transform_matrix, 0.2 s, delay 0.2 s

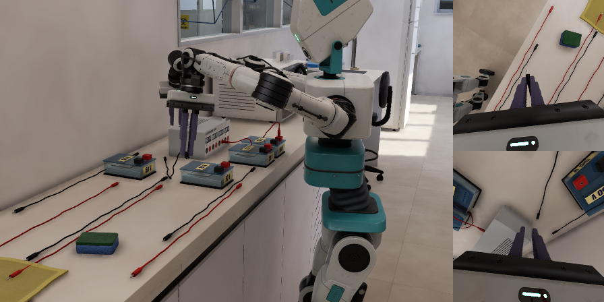R 631 -174 1086, 13 -35 -93, 93 36 0, 20. L 465 358 1122, 4 25 -97, 90 42 14, 10. Base. Camera 118 1816 1538, 15 -95 -27, -99 -16 1
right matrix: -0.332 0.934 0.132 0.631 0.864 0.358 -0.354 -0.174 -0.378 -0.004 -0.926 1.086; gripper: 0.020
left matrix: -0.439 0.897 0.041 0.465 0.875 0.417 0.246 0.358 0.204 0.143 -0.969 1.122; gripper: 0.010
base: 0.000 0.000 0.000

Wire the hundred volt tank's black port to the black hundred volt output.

right matrix: -0.333 0.933 0.134 0.631 0.865 0.359 -0.352 -0.175 -0.376 -0.001 -0.926 1.086
left matrix: -0.440 0.897 0.039 0.465 0.874 0.418 0.248 0.356 0.206 0.143 -0.968 1.122; gripper: 0.000
base: 0.000 0.000 0.098
